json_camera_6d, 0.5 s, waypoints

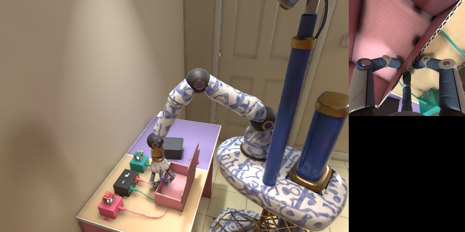R -59 326 1121, 10 87 49, -95 -7 31, 25, tips 0 -22 132, 17 11 132, -17 10 132. Base. Camera 892, -4 -86 -51
{"arm": {"position": [-0.059, 0.326, 1.121], "rotation": [-0.304, 0.496, -0.813, -0.948, -0.069, 0.312], "gripper": 0.025, "thumb": [0.000, -0.022, 0.132], "index": [0.017, 0.011, 0.132], "middle": [-0.017, 0.010, 0.132]}, "base": [0.000, 0.000, 0.000]}

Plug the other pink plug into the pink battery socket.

{"arm": {"position": [-0.060, 0.312, 1.113], "rotation": [-0.304, 0.497, -0.813, -0.948, -0.068, 0.312], "gripper": 0.054, "thumb": [0.000, -0.036, 0.138], "index": [0.033, 0.019, 0.140], "middle": [-0.033, 0.019, 0.139]}, "base": [0.000, 0.000, 0.000]}
